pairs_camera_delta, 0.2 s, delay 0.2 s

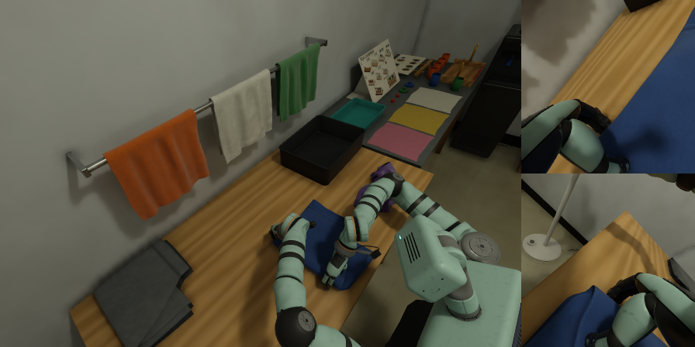R 243 344 851, 14 69 71, -76 54 -37, 45, tips 12 10 104, 18 67 105, 3 67 105. L 77 253 967, 13 77 63, 63 43 -65, 37, tips 11 -12 104, 18 -62 105, 3 -62 105. Base. Camera 1644, -9 -73 -68

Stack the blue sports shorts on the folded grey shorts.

R: position x=+4 y=+0 z=+5 rotation rx=-0.4 ry=-0.1 rz=+0.2 grip=-13 thumb thumb_x=+1 thumb_y=+6 thumb_z=+1 index index_x=+0 index_y=-8 index_z=+0 middle middle_x=+0 middle_y=-7 middle_z=+0 | L: position x=+2 y=+5 z=+1 rotation rx=+0.3 ry=-0.2 rz=+0.2 grip=-24 thumb thumb_x=+1 thumb_y=-6 thumb_z=+0 index index_x=+0 index_y=+10 index_z=+0 middle middle_x=+0 middle_y=+9 middle_z=+0 | base forward=+0 left=+0 turn_left=+0.0
